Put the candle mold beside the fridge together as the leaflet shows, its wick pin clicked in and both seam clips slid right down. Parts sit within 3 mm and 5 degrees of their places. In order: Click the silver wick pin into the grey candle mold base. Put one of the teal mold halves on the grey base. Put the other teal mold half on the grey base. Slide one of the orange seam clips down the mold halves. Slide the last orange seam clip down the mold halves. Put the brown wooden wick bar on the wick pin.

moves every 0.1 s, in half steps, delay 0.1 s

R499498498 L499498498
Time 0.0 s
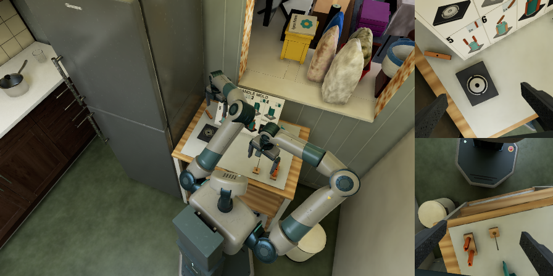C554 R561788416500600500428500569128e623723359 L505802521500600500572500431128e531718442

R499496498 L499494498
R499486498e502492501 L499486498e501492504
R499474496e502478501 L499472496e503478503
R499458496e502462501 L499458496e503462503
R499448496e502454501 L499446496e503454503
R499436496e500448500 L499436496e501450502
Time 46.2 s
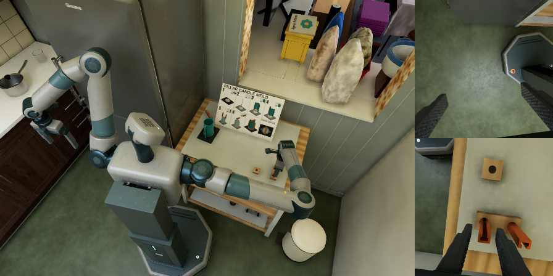C554 R594843433500600500538500592042e590758350 L314760428500600501598500479128e385656454

R496496499500500500460
R496496499500500500460
hold
R498498499
R498498499500500500466
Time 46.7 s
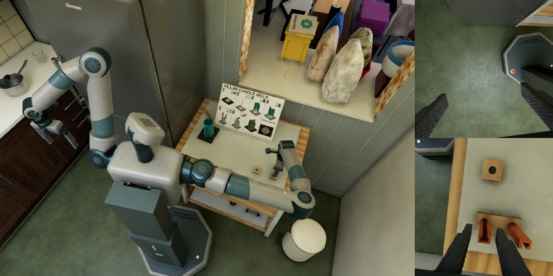C554 R594843433500600500538500592034e590758350 L314760428500600501598500479128e385656454

hold
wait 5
R496498499
hold
hold
hold
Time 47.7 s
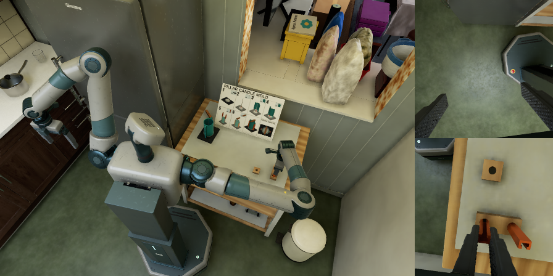C554 R594843433500600500538500592017e590758350 L314760428500600501598500479128e385656454

R498478499
R496458499
R492440503500504500500e498506496
R480436511500508500500
R450440531500520500500
R419448554500534500500
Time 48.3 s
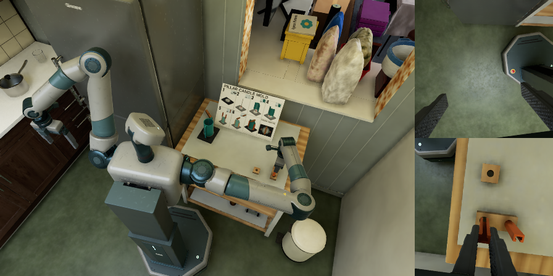C554 R593834434500600500540500591017e589759350 L314760428500600501598500479128e385656454

R396456572498544499500
R384458580499550502500
R379458580499552502500
R379458580502552501500
R379460580502552501500e508462628
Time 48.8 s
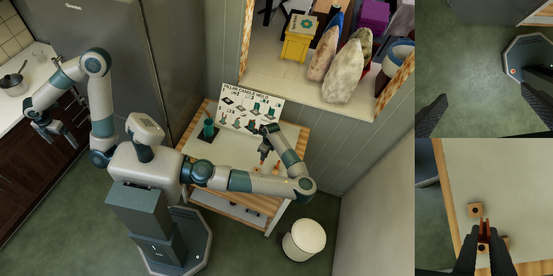C554 R571824449500600499567500574017e594753368 L314760428500600500598500479128e385656454

R379460580502552501500e502454636
R377458582502554501500
R379458583502554501500
R379458583502554501500
R379458580502552501500e460450648
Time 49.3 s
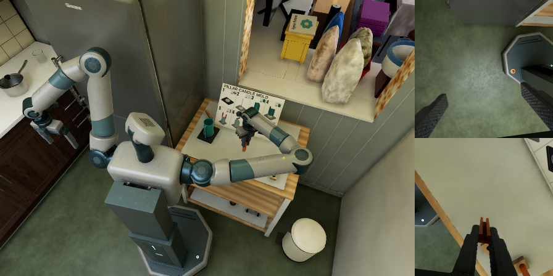C554 R542815469500600500592500538017e592742405 L314760428500600501598500479128e385656454

R379458580502552501500
R379458580500552500500
R380458582502552501500
R379460583502552501500e422454631
R379460583502552501500e416454623
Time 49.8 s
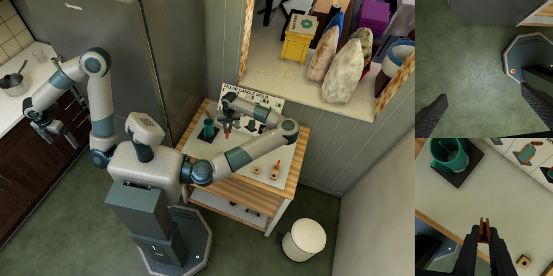C554 R519807486500600500600500503017e582733430 L314760428500600501598500479128e385656454

R380460582502552501500e405452616
R383468579502552501500
R389482574502548501500
R416506555502536501500
R447526534502522501500
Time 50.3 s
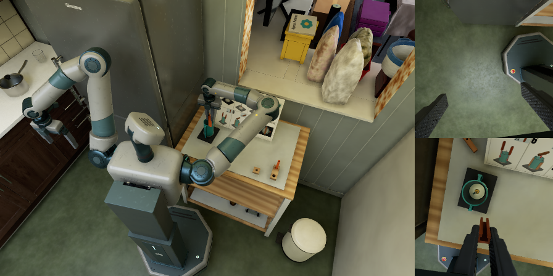C554 R490800505500600500592500461017e559724459 L314760428500600501598500479128e385656453

R478526513503512500500
hold
R500502497
hold
hold
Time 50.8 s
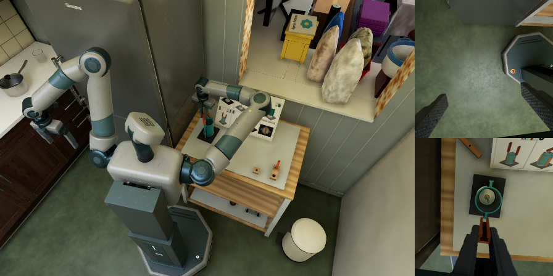C554 R486804508500600501589500454017e556725461 L314760428500600501598500479128e385656453

R501510496
R502520494
R504526493
R501524496
R500520497
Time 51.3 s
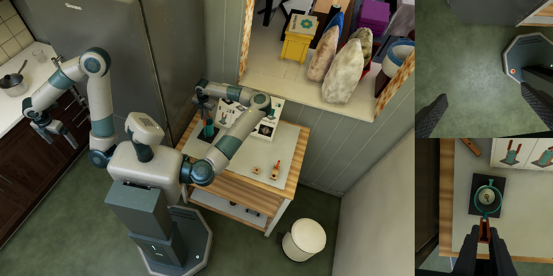C554 R486807508500600501589500454017e557727462 L314760428500600501598500479128e385656453

R500514497
R500508500
hold
R502502501
R502502501
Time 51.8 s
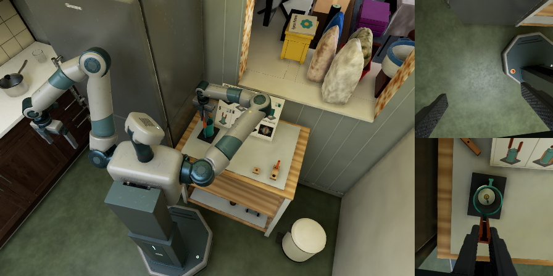C554 R486810508500600500589500454017e557729462 L314760428500600501598500479128e385656453

R500506500
R500508497
hold
hold
hold
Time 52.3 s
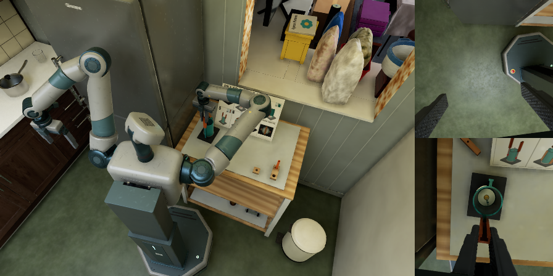C554 R486811508500600501589500455017e557730462 L314760428500600501598500479128e385656453

hold
hold
R500498497
R501498496
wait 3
R498522499
R498544499
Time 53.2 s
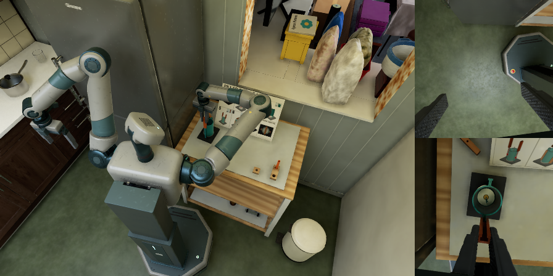C554 R487811508500600501589500454017e557730462 L314760428500600501598500479128e385656453

R498566499
R498574499e498538511
R498578499
R500578497
R498574499
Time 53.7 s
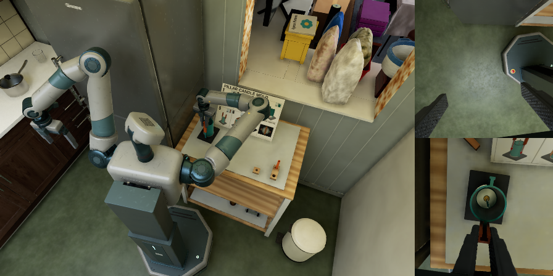C554 R487825508500600500589500454017e557737464 L314760428500600501598500479128e385656453

R500568497
R497554497
R500538497
R498520499
R500508497
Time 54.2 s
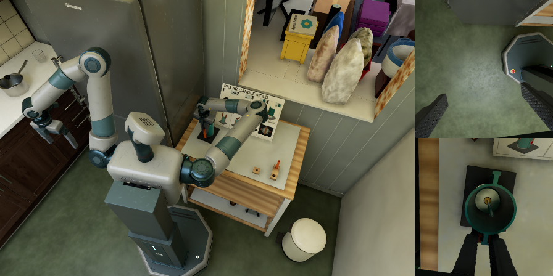C554 R486839508500600500589500455017e556746466 L314760428500600501598500479128e385656453

hold
hold
hold
hold
R500502497500502500517
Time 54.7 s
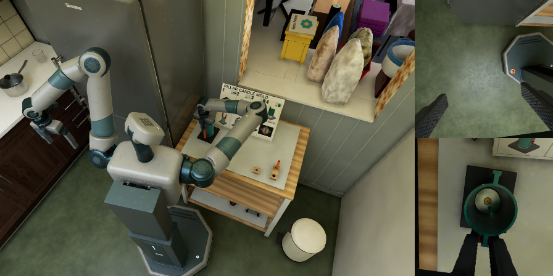C554 R486840508500600501589500455017e556746466 L314760428500600501598500479128e385656453

hold
hold
R500498497
R500484497
R500458497
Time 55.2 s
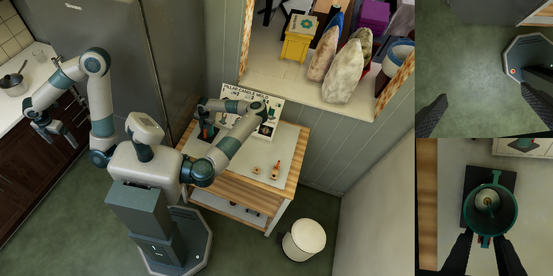C554 R486840508500600501589500454034e556746466 L314760428500600501598500479128e385656453

R498430499e504458493
R498408499e503444490
R509410492500494500500e510446482
R530428481500486500500
R561456466498474499508
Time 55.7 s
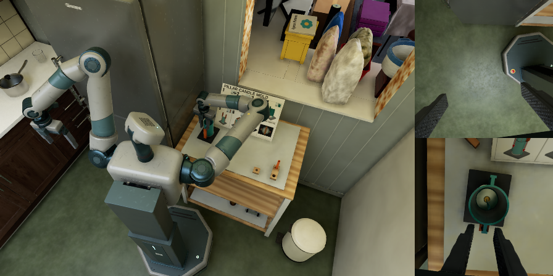C554 R487826508500600501589501454034e557738464 L314760428500600501598500479128e385656453

R595478447498462499500
R617492434500450500500
R629500426500446500500e596514382
R630500425500444500500e587510374
R630500425498444499500
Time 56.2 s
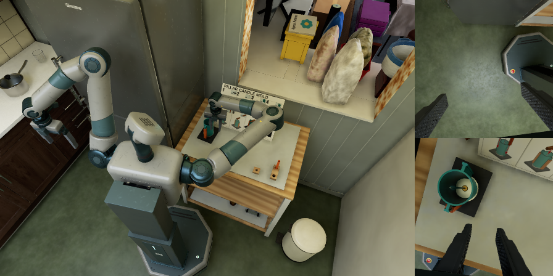C554 R507821497500600501598500483042e574737446 L314760428500600501598500479128e385656453

R629498426498444499500
R629498426498444499500
R631498428498444499500
R629500426498444499500e540524368
R630498425498444499500e530524370
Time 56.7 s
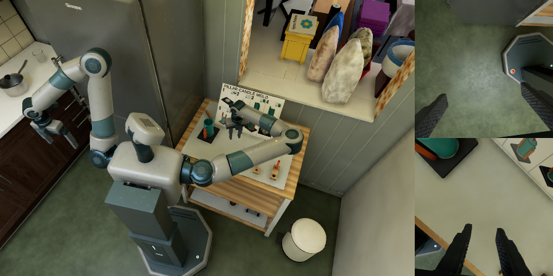C554 R536821481499600501597501525042e590741415 L314760428500600501598500479128e385657453

R629498426498444499500e523522369
R629500426498444499500
R629500426500444497500
R628500425500444497500
R629498426500444497500
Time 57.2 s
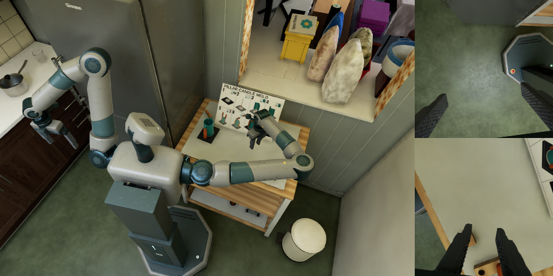C554 R565821465499600500578501563042e595748385 L314760428500600501598500479128e385656454

R628502428498444499500
R624512430498446499500
R603526441498454499500
R571540458500468497500
R538538477500482497500
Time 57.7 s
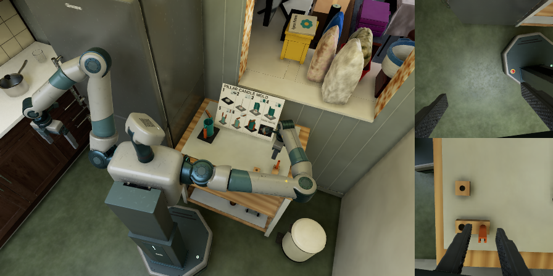C554 R593824450498600500546501589042e593754365 L314760428500600501598500479128e385656454

R515524489
hold
hold
hold
hold
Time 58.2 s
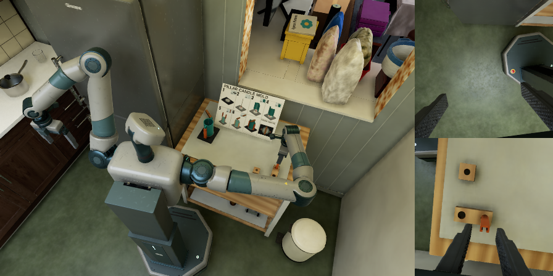C554 R598829447499600500539500592042e593755363 L314760428500600501598500479128e385656454

hold
hold
R496496502
hold
hold
hold
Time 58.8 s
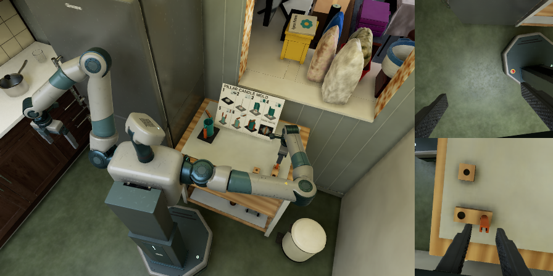C554 R598829448500600500539500592042e593755363 L314760428500600501598500479128e385656454

hold
R496516499
R496536502
R497554500
R497558500
R497552497
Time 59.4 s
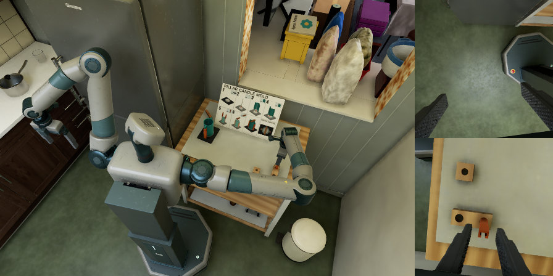C554 R598836448499600500539501592042e593755364 L314760428500600501598500479128e385656454

R497538497
R497522497
hold
hold
R498498499501500498460
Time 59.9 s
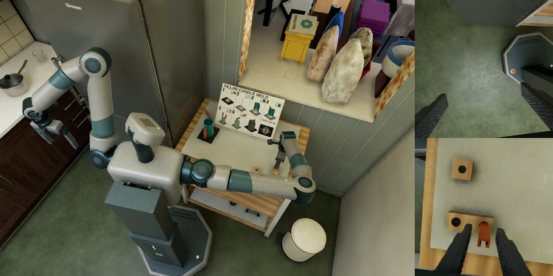C554 R598843448499600500539500592042e593755365 L314760428500600501598500479128e385656454

R498498499500500500460
R498498499500500500462
hold
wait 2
R497478497
R496458499
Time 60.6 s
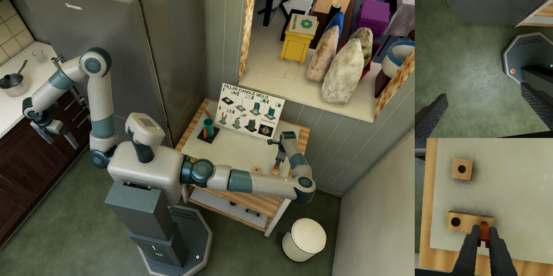C554 R598843448500600500539500592017e593755365 L314760428500600501598500479128e385656454

R492440503500502500500
R480434511500508500500
R454440535500522500500
R425448560500534500500
R401456579500544500500e511472589 Le504500501
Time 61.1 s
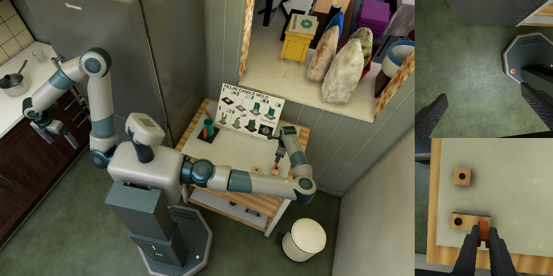C554 R595832450500600500544500590017e593754366 L314760428500600501598500479128e385656454

R390458588500550500500
R388456591500552500500
R386456590500552500500
R385458588502552501500
R385458588502554501500
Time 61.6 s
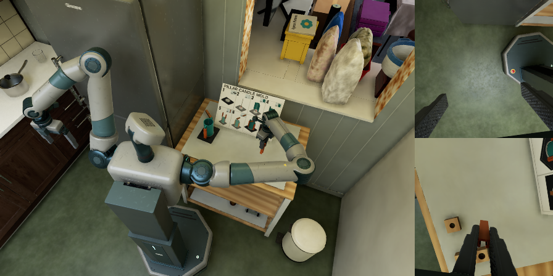C554 R572823469500600500573500568017e595747388 L314760428500600501598500479128e385656454

R385460588502554501500e476454627
R386458590502552501500
R386458590502552501500
R386458590502552501500
R386458590500552500500
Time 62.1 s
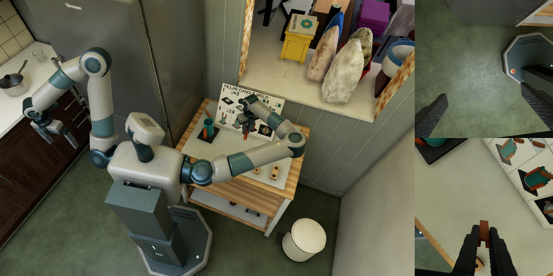C554 R548814489500600500594500534017e589738415 L314760428500600501598500479128e385656454

R386458590500552500500e434456623
R386458590502552501500
R386458590503554500500
R386458590503554500500
R386460590501552498500
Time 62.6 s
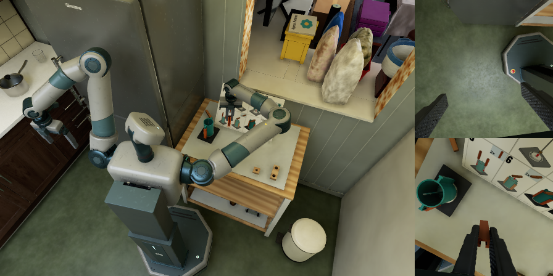C554 R523805509500600500600500494017e574729442 L314760428500600501598500479128e385656453

R389470587502550501500e401472600
R396484582502548501500
R424506561503536500500
R452524538503522500500
R480524514
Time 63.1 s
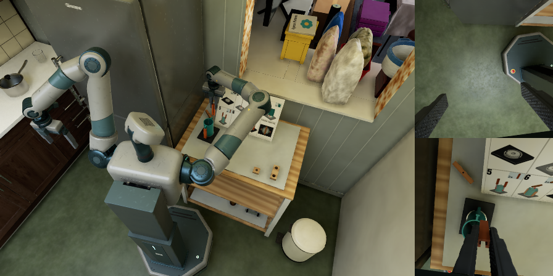C554 R498801529500600500590500457017e552724464 L313760428500600501598500479128e385656453

R495514503502504501500
hold
hold
R500498497
hold
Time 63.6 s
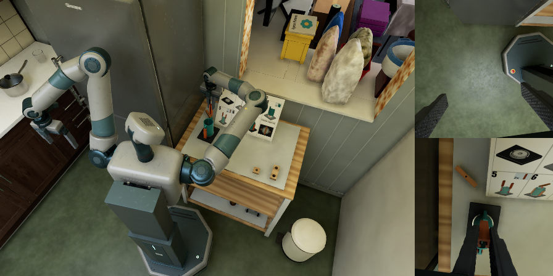C554 R497804530500600500589500454017e552725465 L314760428500600501598500479128e385656453

hold
R501498496
hold
R501498496
hold
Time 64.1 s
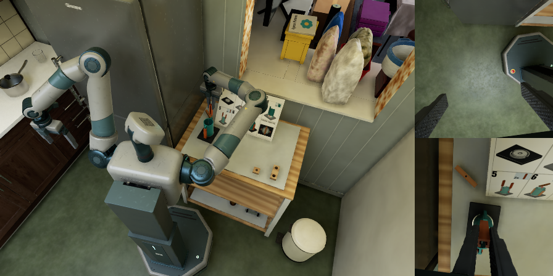C554 R497804530500600500589500454017e552725465 L314760428500600501598500479128e385656453

hold
R503508497
R505518497
R505526497
R504526498
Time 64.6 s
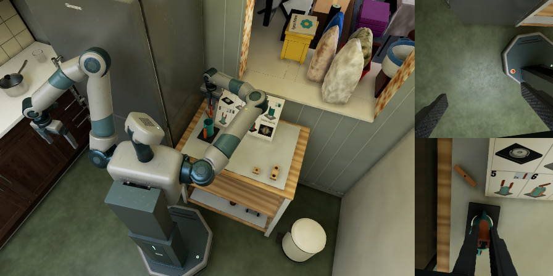C554 R498806530500600500589500454017e552726465 L314760428500600501598500479128e385656453

R501520498
R500514497
R498508496
R497504495
R497500495
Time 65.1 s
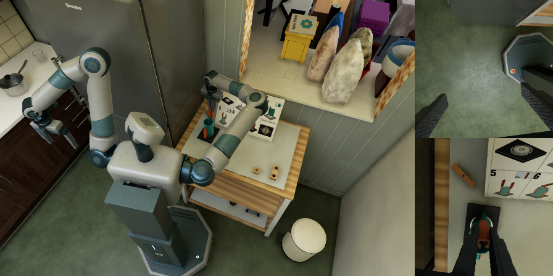C554 R498810529500600500589500454017e553728465 L314760428500600501598500479128e385656453

R498500493
R500504497
R501508498
hold
R500502500
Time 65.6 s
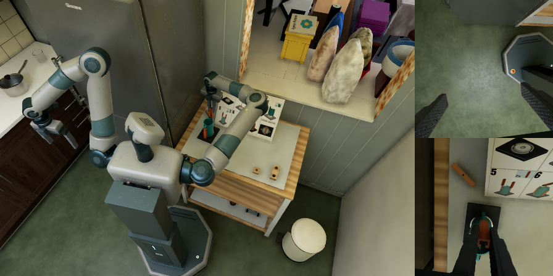C554 R498811529500600500589500454017e553729465 L314760428500600501598500479128e385656453

hold
hold
hold
R500520497
R500544497
R498566499
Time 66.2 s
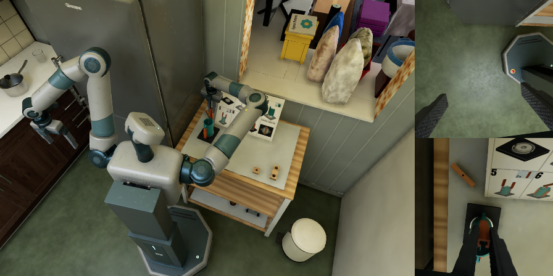C554 R498813529500600500589500454017e553730466 L314760428500600501598500479128e385656453

R498574499
R498576499
R497578497500502500500e495542512
R497574497e491540513
R498568499e490534512
